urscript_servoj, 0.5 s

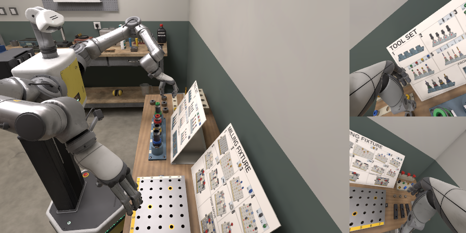R joints 46 133 -61 108 -81 44 -141, 413 -618 294, 0 0 -100, 81 -59 0, 104, tips 9 -10 133, 25 112 135, 7 113 135, -11 113 131. L joints 100 58 -95 113 -116 67 -90, 590 127 178, 0 0 -100, -100 -8 0, 48, tips 13 -19 134, 25 -83 136, 7 -83 136, -11 -83 131. Torso joints 687. Base. Camera 524 -952 735, 8 83 -55, 100 -10 0
servoj([0.7949, 2.3238, -1.0645, 1.8910, -1.4220, 0.7596, -2.4657]) # right
rq_move(0) # right
set_thumb([0.009, -0.010, 0.133]) # right
set_index([0.025, 0.112, 0.135]) # right
set_middle([0.007, 0.113, 0.135]) # right
set_ring([-0.011, 0.113, 0.131]) # right
servoj([1.7499, 1.0050, -1.6566, 1.9688, -2.0193, 1.1747, -1.5747]) # left
rq_move(137) # left
set_thumb([0.013, -0.019, 0.134]) # left
set_index([0.025, -0.083, 0.136]) # left
set_middle([0.007, -0.083, 0.136]) # left
set_ring([-0.011, -0.083, 0.131]) # left
set_torso([0.687])
set_base([0.000, 0.000, 0.0000])

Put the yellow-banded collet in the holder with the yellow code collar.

servoj([0.7946, 2.3237, -1.0674, 1.8908, -1.4226, 0.7569, -2.4662]) # right
servoj([1.5861, 1.0455, -1.7280, 1.8170, -2.1615, 1.0264, -1.5981]) # left
set_thumb([0.013, -0.018, 0.134]) # left
set_base([0.000, 0.000, 0.0003])
